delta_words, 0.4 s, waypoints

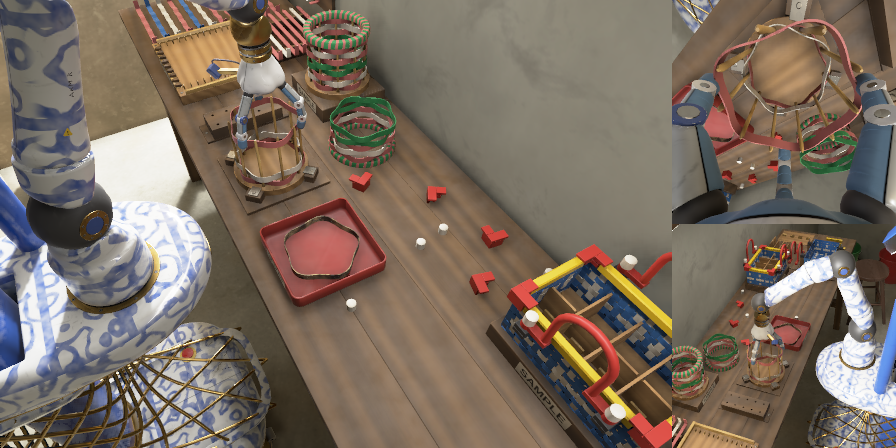R -145 608 773, 4 100 -1, 60 -1 80, 136, tips 0 -80 146, 73 45 144, -54 32 147. Base. Camera 757, -1 77 63, 100 1 0

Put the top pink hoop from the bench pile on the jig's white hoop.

R left 1 down 15 tipleft 1 close 15t500542504i447466504m552472487 B500500500
